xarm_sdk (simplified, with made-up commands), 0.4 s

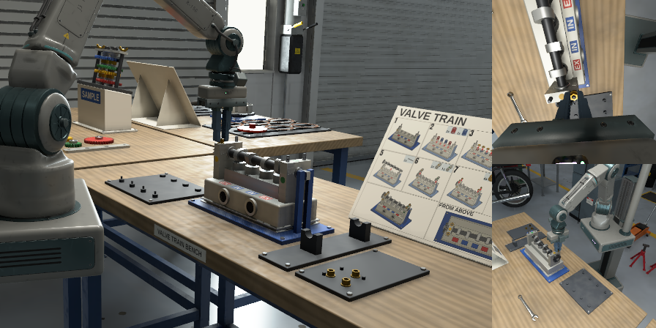R 493 261 997, 0 1 -100, -97 -24 0, 13. Base. Camera 50 -1123 1244, 34 92 -21, 94 -34 4
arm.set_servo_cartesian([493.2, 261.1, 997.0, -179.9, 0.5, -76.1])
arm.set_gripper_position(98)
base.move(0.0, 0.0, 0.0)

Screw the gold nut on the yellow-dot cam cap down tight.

arm.set_servo_cartesian([493.3, 262.2, 996.8, -180.0, 0.7, -90.8])
arm.set_gripper_position(0)
